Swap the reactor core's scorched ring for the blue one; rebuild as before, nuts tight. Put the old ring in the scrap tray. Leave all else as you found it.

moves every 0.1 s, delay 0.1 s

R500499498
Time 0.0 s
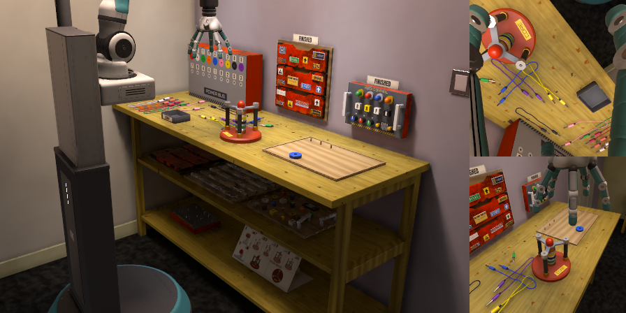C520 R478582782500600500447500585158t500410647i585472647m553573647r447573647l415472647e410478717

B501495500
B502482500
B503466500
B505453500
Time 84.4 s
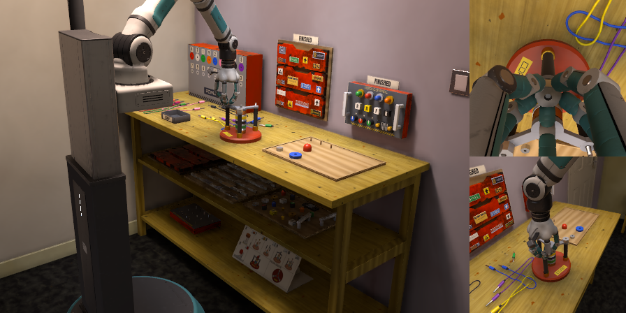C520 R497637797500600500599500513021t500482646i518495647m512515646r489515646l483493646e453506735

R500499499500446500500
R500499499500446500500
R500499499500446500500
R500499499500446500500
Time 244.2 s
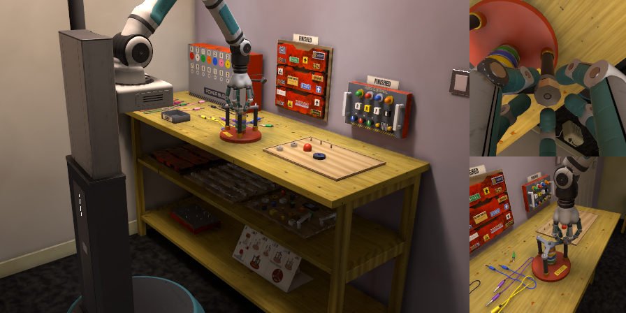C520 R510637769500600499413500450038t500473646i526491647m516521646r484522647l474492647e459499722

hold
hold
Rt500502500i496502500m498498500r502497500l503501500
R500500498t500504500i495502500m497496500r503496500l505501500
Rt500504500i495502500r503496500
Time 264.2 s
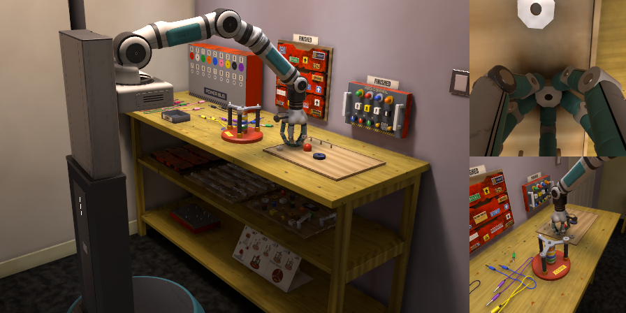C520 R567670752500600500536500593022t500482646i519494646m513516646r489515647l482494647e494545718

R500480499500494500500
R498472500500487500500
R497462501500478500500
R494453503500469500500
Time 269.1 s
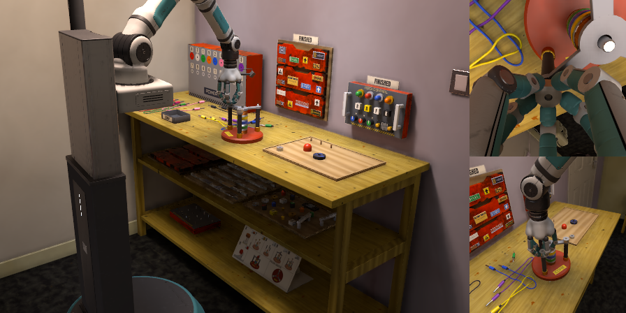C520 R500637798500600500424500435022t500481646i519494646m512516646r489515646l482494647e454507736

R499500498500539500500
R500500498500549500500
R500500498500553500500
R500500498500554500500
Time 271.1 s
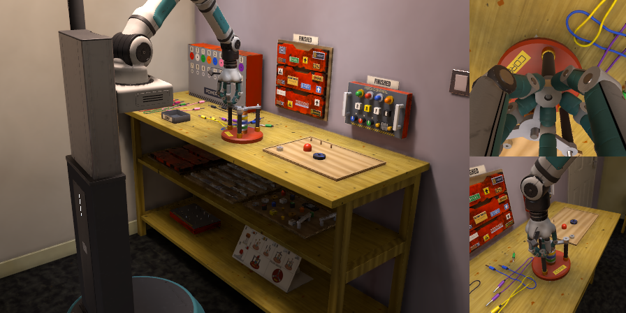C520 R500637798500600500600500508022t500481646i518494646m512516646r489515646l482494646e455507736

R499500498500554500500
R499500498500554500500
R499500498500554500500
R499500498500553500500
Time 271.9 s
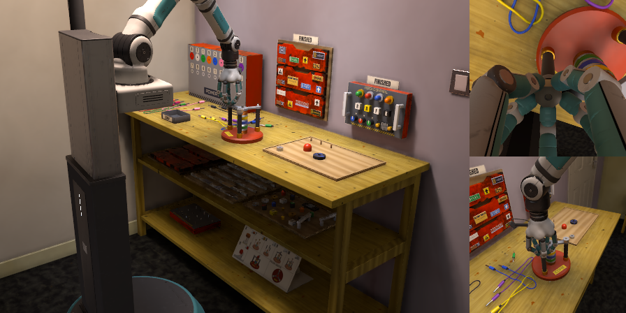C520 R499637798500600500507500400022t500481646i519494646m512516646r489515646l482494646e455507736

R499500498500538500500
R499500498500524500500
R499499498500510500500
hold
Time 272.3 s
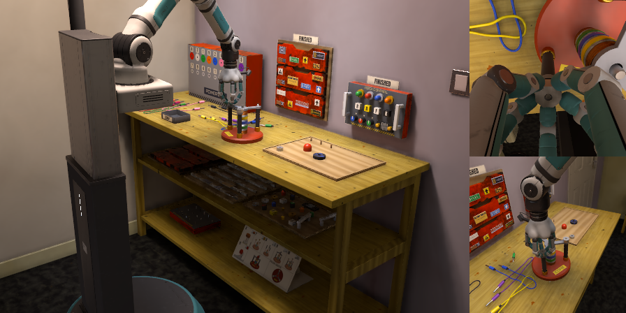C520 R500637798500600500460500408022t500481646i519494646m512516646r489515646l482494646e455507736

R499500498500500500500
hold
Rt501509496i486504493m490490493r508488493l513506493
R499499498t500504498i494502497m495496497r503495497l506503497
R499498498t500499500i500500501m500501500r500501500l500500501
R500498498500499500500i501500500l499500500
R500497498m500501500r500501500
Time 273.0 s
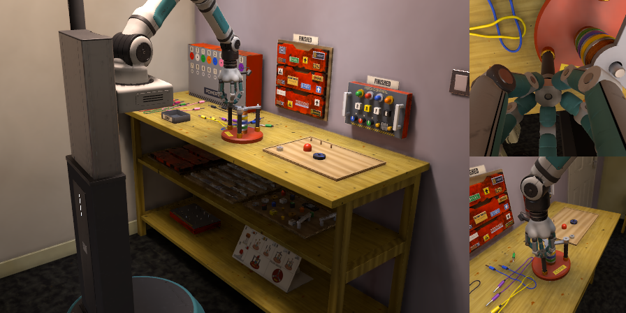C520 R499637798500600500460500408025t500480647i520494647m513517646r489516647l481493647e454507736

R500497499500490500500t500500499i500500499r500500499l499500499
R500498499500478500500t500499499i501499499m501501499r499501499l499500499
R500498499500465500500t500494499i505498499m503504499r496505499l494498499
R500499499500454500500t500494500i506498499m503504500r496506500
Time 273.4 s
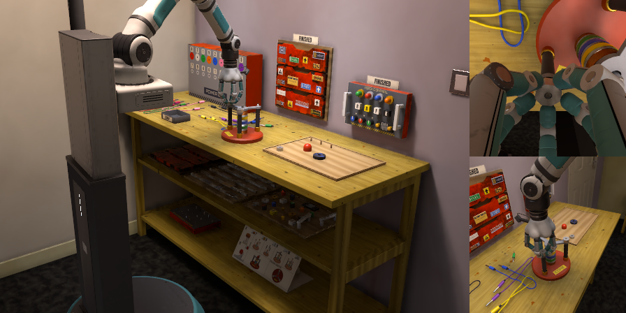C520 R500637798500600500481500402027t500478646i521493646m513518646r488517646l480493646e454507736

R500499499500448500500t500496501i504499500m502503501r497504501l496499500
R499499498500446500500
R499499498501446500500i500500501
R500499498501447500500
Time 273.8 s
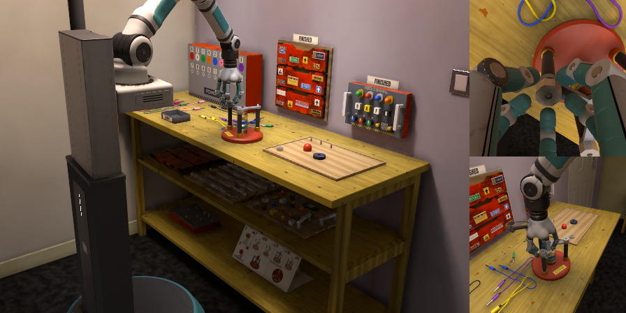C520 R499637798500600500554500416038t500473647i526492646m516521646r484522647l475492646e454507736

R500498499500447500500
R500498499500446500500
R500499499500446500500
R500499498500446500500
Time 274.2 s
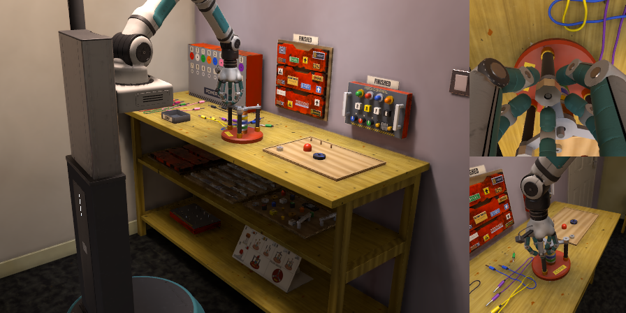C520 R500636798500600500598500479038t500473647i526492647m516522646r484522647l475492646e454506735

R500499498500446500500
R499499498500447500500
R499499499500447500500
R500499499500446500500
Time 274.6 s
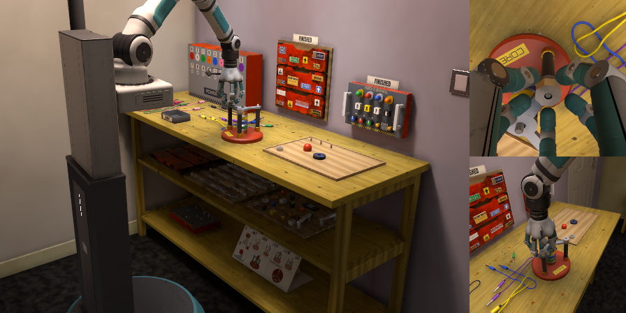C520 R499637798500600500584500554038t500473647i526492647m516522646r484522647l475492646e454507735

R500499499500446500500
R500499498500446500500
R499499499500446500500
R499499499500447500500
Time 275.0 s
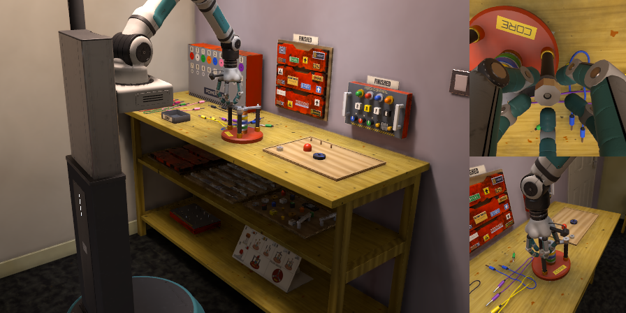C520 R500636798500600500520500598038t500473647i526492647m516522646r484522647l475492646e455507735

R500499499500447500500
R500499498500446500500
R500499498500446500500
R499499498500446500500
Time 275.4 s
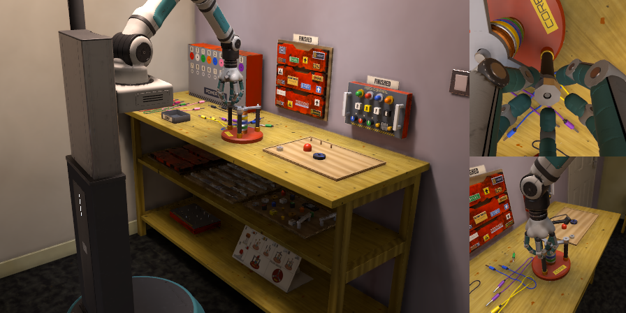C520 R500637798499600500445500583038t500473647i526492647m516522646r484522647l475492646e455507736

R499499499500446500500
R500499499501447500500
R500499499501447500500
R500499498500446500500
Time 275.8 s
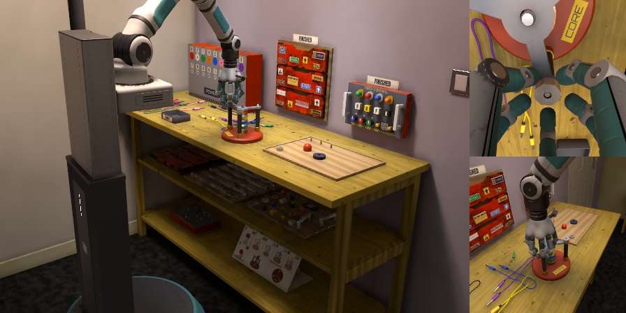C520 R500637798500600500402500520038t500473647i526492647m516522646r484522647l475492646e455507736

R499499498500446499500
R499499498500451500500
R500498498500459500500
R500498499501471500500
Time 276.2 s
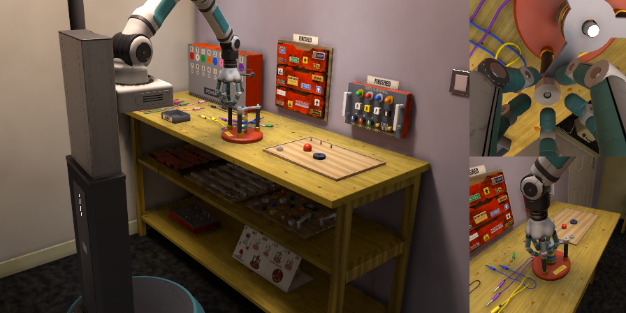C520 R499637798500600499415500448038t500473647i526492647m516522646r484522647l475492646e454507736

R500499499501486500500
hold
hold
hold
Rt500503500i497501500m498498500r502497500l502501500
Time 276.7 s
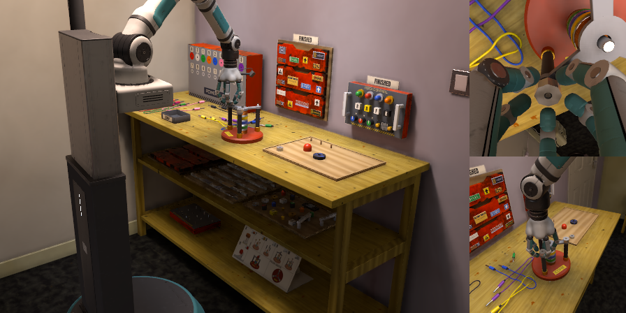C520 R500637798500600500426500433038t500473647i526492647m516522646r484522647l475492646e454507736

Rt500505500i495502500m497496500r503496500l504501500
R500500498500501500500t500505500i495502500r503496500
R500500498500503500500t500505500i495502500m497496500r503495500l504501500
R500500499500513500500t500505500i495501500m497496500r503495500l504501500
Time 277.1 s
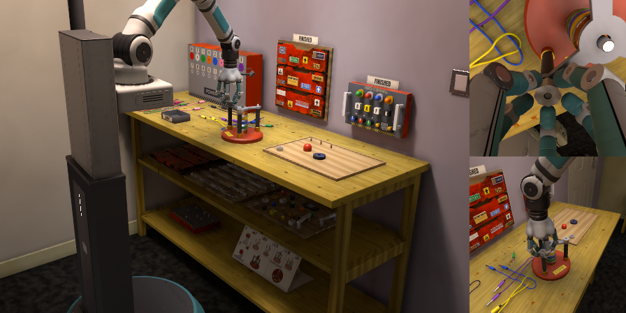C520 R500637798500600500425500434029t500478647i521493647m513518647r487518647l478493646e455507736

R499499499500525500500t500503500i494501500m497496500r503495500
R499499499500539500500t500499500i499500499m499500500r500499499l504502500
R499499498500548500500t500503499i496502498m498498499r503496498l501501500
R499500499500553500500t500508497i490504495m495493496r506492495l507502497
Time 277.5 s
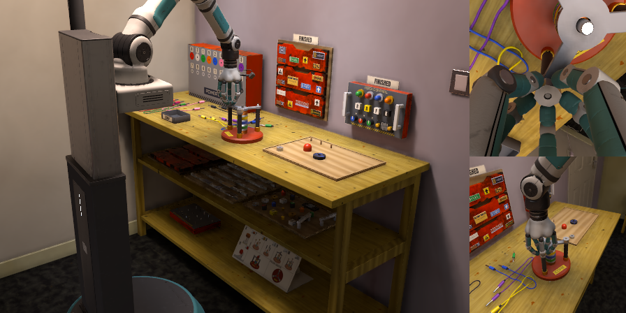C520 R500637798500600500404500472025t500479647i520493648m512516647r488517648l481494647e455507736

R499499499500554500500t500512494i485506492m491488492r510487492l512504493
R499499498500554500500t500513493i483507490m490487491r511485490l515504491
R499499499500553500500r510486491l514504492
R499499499500554500500
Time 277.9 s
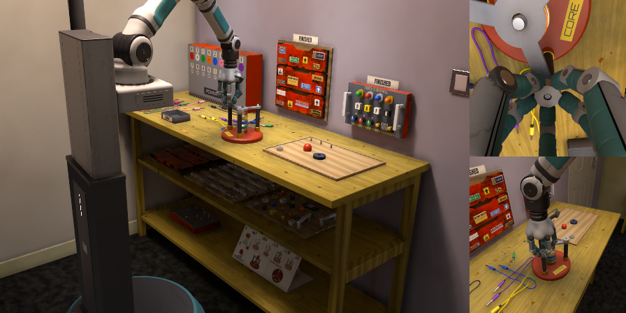C520 R500637798500600500412500548022t500481647i518493647m511515646r488515647l482494646e455507736

R499499499500554500500i484506491
R499499499500554500500
R499499499500554500500
R499499499501554500500
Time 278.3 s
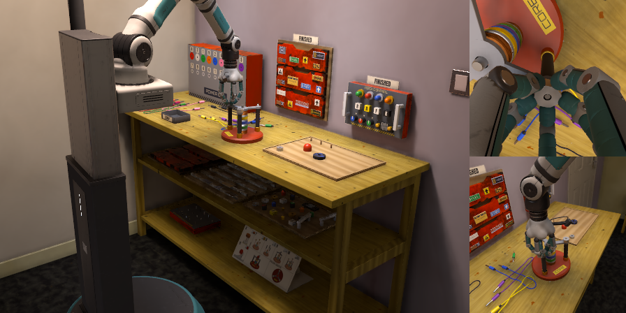C520 R500637798500600499472501596022t500481647i518493647m511515646r488515647l482494646e455507736

R499499499501553500500
R500499499500553500500
R500499499500554500500m491488492r512487491l514503492
R499499499500554500500
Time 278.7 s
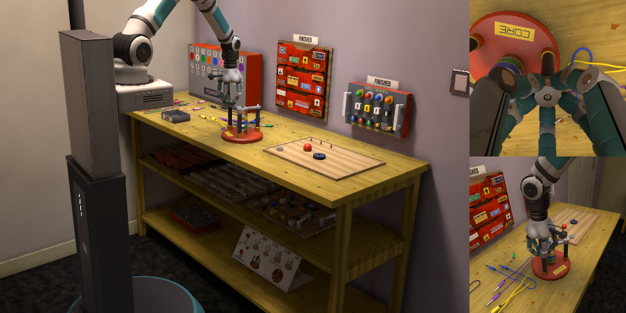C520 R500637798500600500548500587022t500481647i518493647m511515646r488515647l482494646e455507736

R499499499500554500500
R499499499500554500500
R499499499501554500500
R499499498501553500500i485507491l515502492
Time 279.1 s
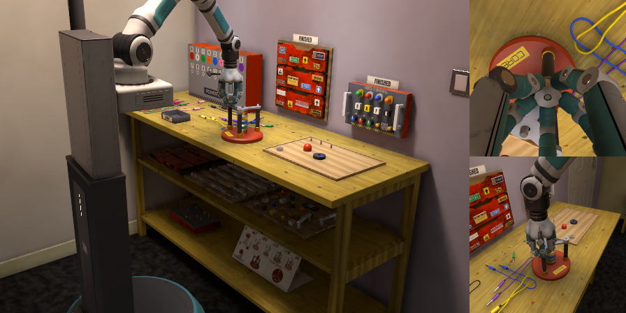C520 R500637798500600500596500527022t500482647i518493647m511515646r488516647l482494646e455507736

R500499498500553500500
R500499499500554500500
R499499499500554500500
R499499499500554500500
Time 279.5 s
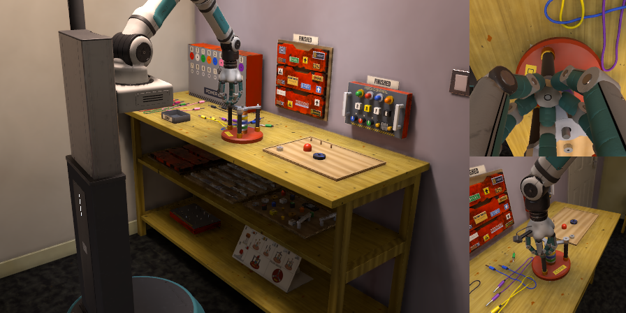C520 R500637798500600500587500450022t500482647i518494647m511515646r489516647l482494646e455507736

R499499499500554500500
R499499498501554500500
R499499498501553500500
R499499498500553500500
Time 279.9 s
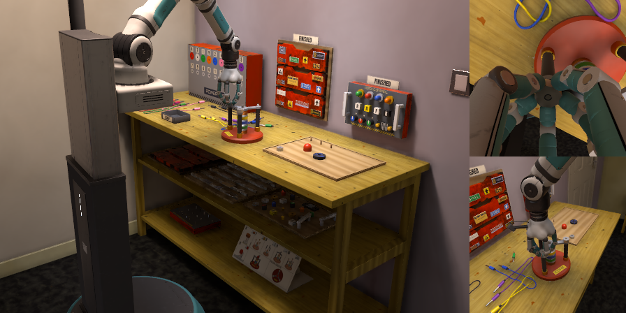C520 R500637798500600500526500403022t500482647i519494647m511515646r489516647l482494646e455507736

R499499498500547500500
R499499498500538500500
R499499498500524500500
R499499499500510500500
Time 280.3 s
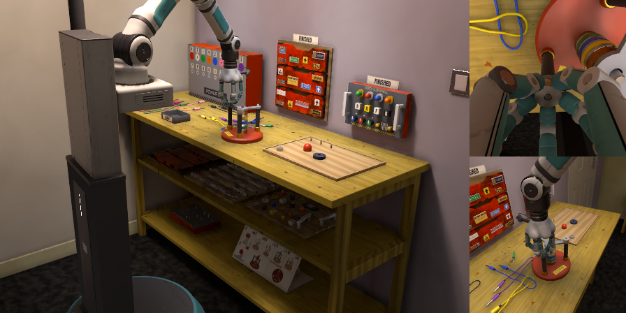C520 R500637798500600500464500407022t500482647i519494647m511515646r489516647l482494646e455507736

hold
R499499498500500500500
hold
Rt500510495i486506492m492489493r510488492l513501493
R499498498t500505498i493503497m496495497r505494497l506500497
Rt500499500i499500500m499500500r500500501l499500500
R500498499500499500500i501500500m500501500r500501500
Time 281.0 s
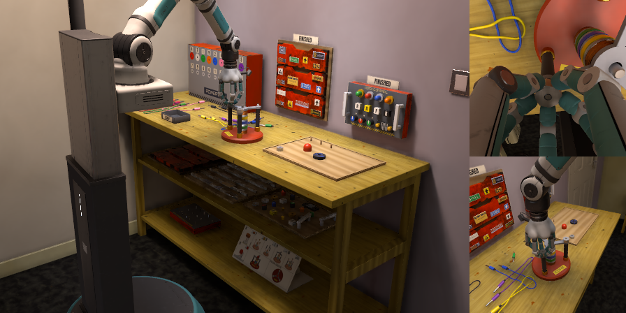C520 R500637798500600500460500409022t500481647i519494647m512515646r489516647l482494646e455507736

R500498499m500501500r500501500
R499498499500490500500t500500499i501500499m500501499r500501499l500500499
R499498498500478500500t500498499i501500499m501501499r499501499l498499499
R500498498500465500500t500494499i505498499m503504499r496505499l495498500
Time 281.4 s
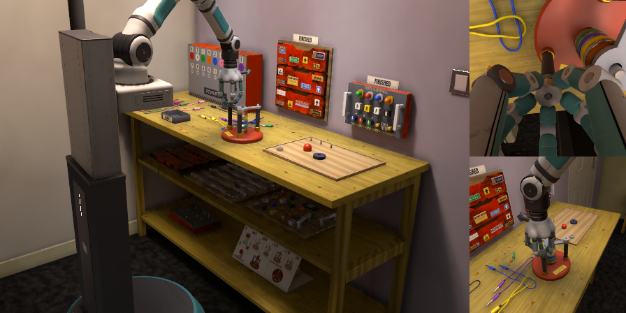C520 R499637798500600500465500406026t500480647i521493647m513517647r488517648l480494646e454507736

R500499498501454500500t500493500m504505500l494498501
R500499499501448500500t500495500i504499500m503504500
R500499499500446500500t500499501
R500499499500446500500
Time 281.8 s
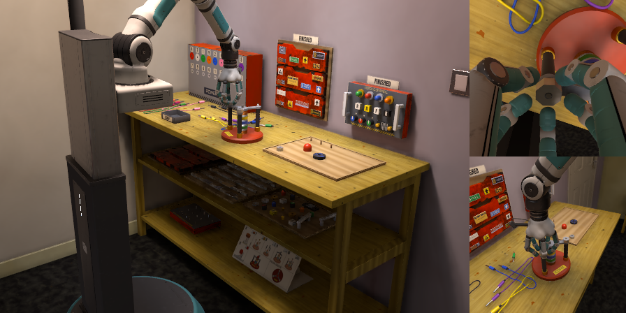C520 R499637798500600500526500404038t500473646i525492646m516521646r484522647l475492646e454507736

R500499498500447500500t500501500
R500499498500447500500
R500498498500446500500m499500500
R499499499500446500500
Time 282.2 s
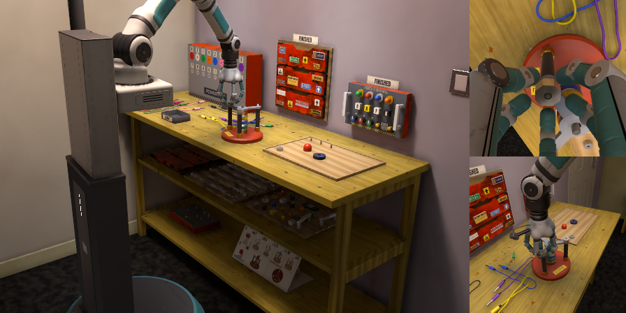C520 R500637798500600500587500451038t500473647i526492647m516522646r484522647l475492646e455507736

R499499499500446500500
R500499499500446500500
R500499498500447500500
R500499498500447500500
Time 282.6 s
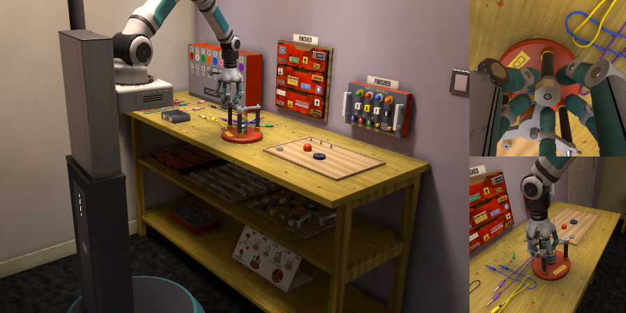C520 R500637798500600500596500528038t500474647i526492647m516522646r484522647l475492646e455507736

R499499498500446500500
R500499499500446500500
R500499499500446500500
R500499499500446500500
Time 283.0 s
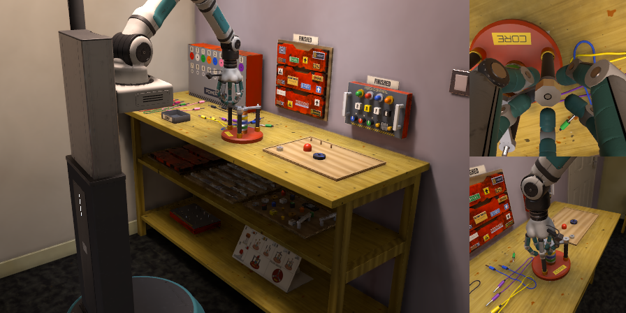C520 R500637798500600500548500588038t500474647i526492647m515522646r484522647l475492646e455507736

R499499498500447500500
R499499498500447500500
R499498499500446500500
R500498499500446500500
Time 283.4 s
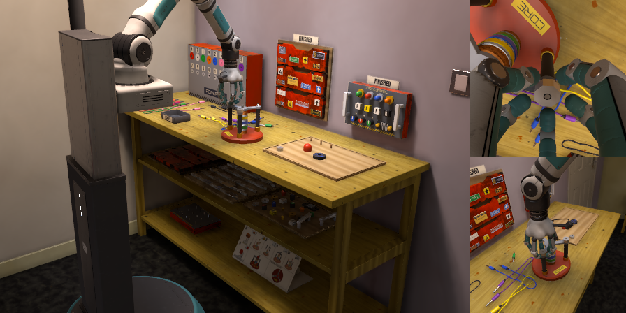C520 R499637798500600500472500596038t500474647i526492647m515522646r484522647l475492646e455507736

R500499499500446500500
R500499498500446500500
R499499498501447500500
R499499498501447500500
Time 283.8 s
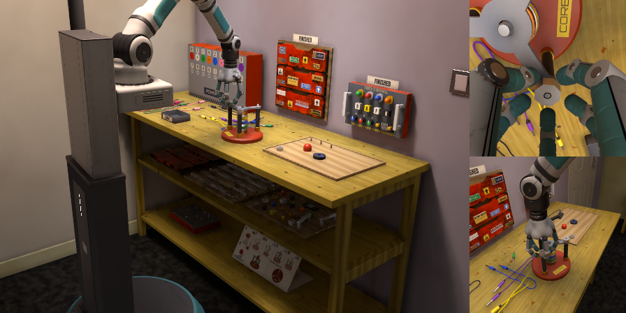C520 R500637798500600499412500547038t500474647i526492647m515522646r484522647l475492646e455507736

R500499499500446500500
R500499499500446500500
R500499499500451500500
R500499498501459500500
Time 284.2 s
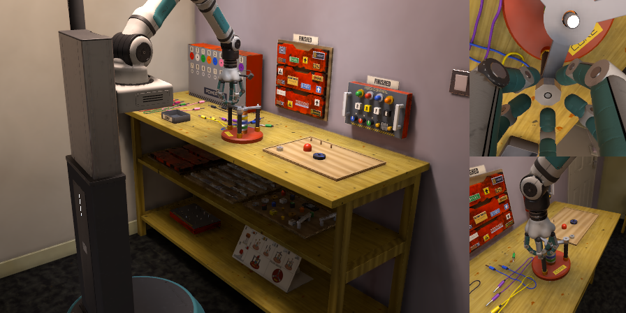C520 R500637798500600499404500470038t500474647i526492647m515522646r484522647l475492646e455507736

R500499498501471500500
R499499498500486500500
hold
hold
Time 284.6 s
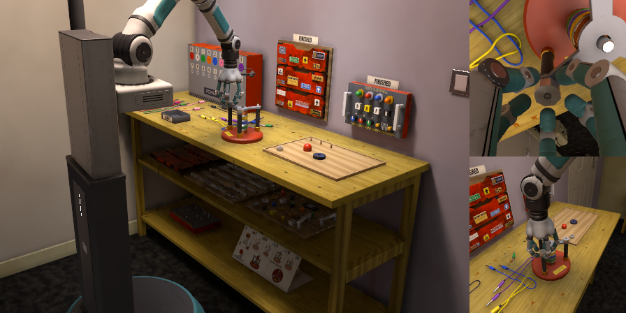C520 R500637798500600500426500433038t500474647i526492647m515522646r484522647l475492646e455507736

hold
Rt500503500i497501500m499498500r502497500l502501500
Rt500505500i495501500m498497500r503496500l504501500
R500499499t500505500m498497500r503495500
R500500499500503500500t500505500i495502500m498496500r503495499l504501500
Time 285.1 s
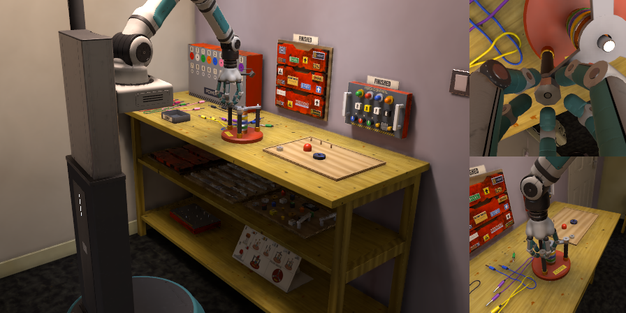C520 R499637798500600500426500433034t500476647i524492647m515521646r485520647l476492646e455507736

R500500498500513500500t500505500i495502500m498496500r503495499l504501500
R500499498500526500500t500500499i495502500m498496500r503496500l504501500
R500499498500539500500t500499499i500500499m497496500r500501500l504501500
R499500498500548499500i500500499m500501500r500500499l505502500
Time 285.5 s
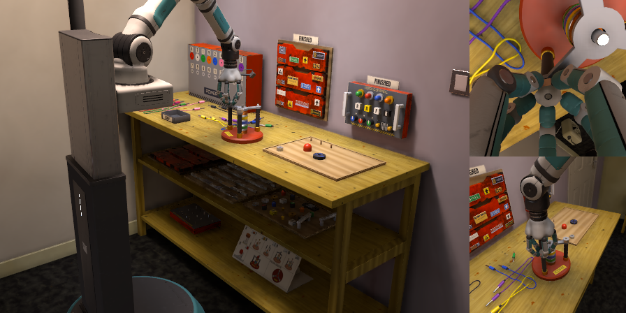C520 R500637798500600500414500448026t500479647i519494647m513517647r488516647l481494647e455507736

R499500499500553499500t500504499i495502498m498498498r503496498l503501498
R500499499500554500500t500508497i489504495m495493495r507490495l508502495
R500499498500554500500t500512495i483506492m491488492r509486492l513504492
R500499498501554500500m491488493r509486492l514504492
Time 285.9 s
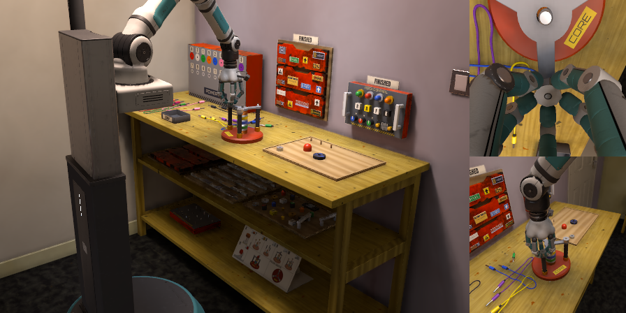C520 R500637798500600499402500520024t500479646i519493647m512516646r489516647l482494646e455507736

R499499498501553500500i485506491m492488493r509486491
R499499499500553500500m493488493
R500499499500554500500i485506492
R500499499500554500500m494488493
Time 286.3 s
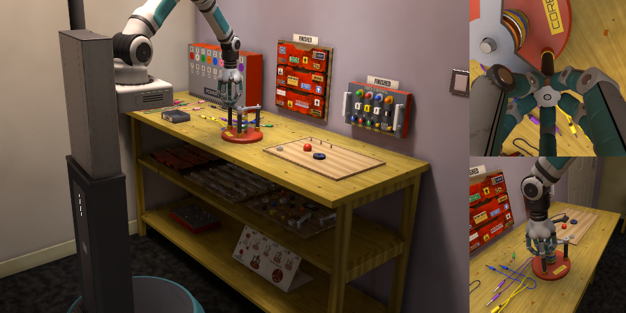C520 R500637798500600500445500584023t500480646i517494646m510516646r489516646l482494646e455507736

R500499498500554500500
R499499498500554500500
R499499498500554500500
R499499499501554500500
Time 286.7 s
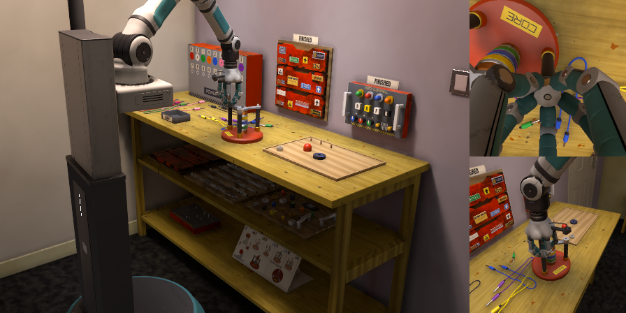C520 R500637798500600500521500598023t500480646i518494647m511516646r489516646l482494646e455507736

R499499499501553500500
R499499498500553500500i486507492r508486492l515503492
R500499499500554500500
R499499499500554500500
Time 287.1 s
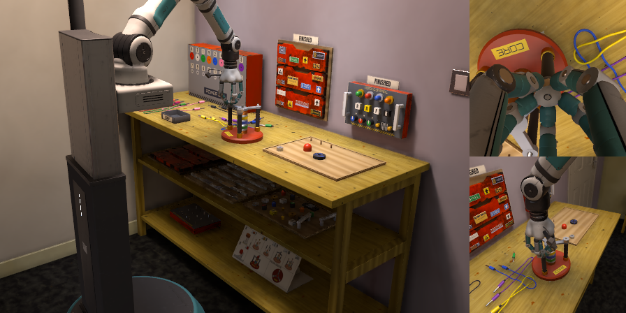C520 R500637798500600500584500554023t500480646i518494647m511516646r489516646l482494646e455507736

R499499498500554500500
R499499499500554500500
R499499499500554500500
R499499499500553500500
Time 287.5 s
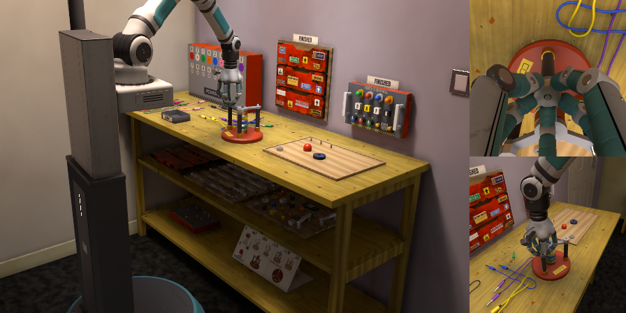C520 R500637798500600500598500478023t500480646i518494647m510516646r488516647l482494646e455507736

R499499499500553499500
R499499499500554499500
R499499499501554500500m495488494l515504492
R500499498501554500500
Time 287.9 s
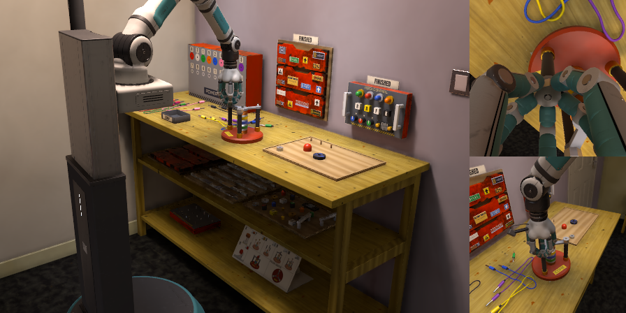C520 R500637798500600500553499415023t500480646i518494647m510516646r488516647l482494646e455507736

R500499499500553500500
R500499499500547500500
R499499499500538500500
R499499499500524500500
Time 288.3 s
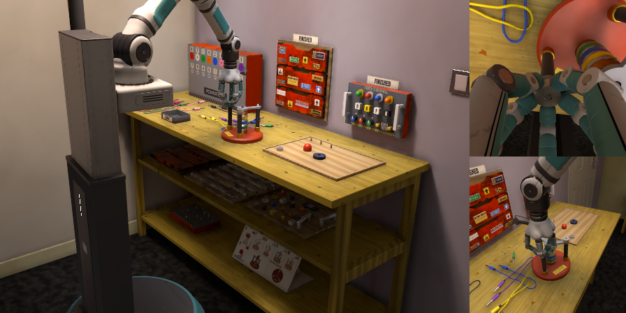C520 R500638798500600500481500402023t500480646i518494647m511516646r489516647l482494646e455507736

R500499499500510500500
hold
hold
Rt500507497i490505495m497491496r505490495l509503495
R499498498t500502499i498501499m499498499r501498499l502501499
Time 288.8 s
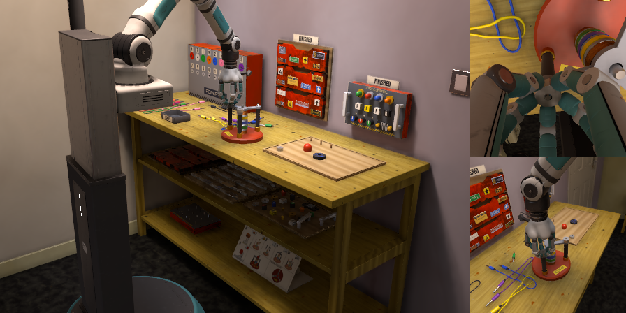C520 R500638798500600500460500408023t500480646i518494647m511516646r489516647l482494646e455507736

Rt500499500i501500500m500501500r500501500l499500500
R500498499500498500500
R500498499500489500500t500499500m501500500r499500500
R499498498500478500500i501500499m501500499r499500499l499500499
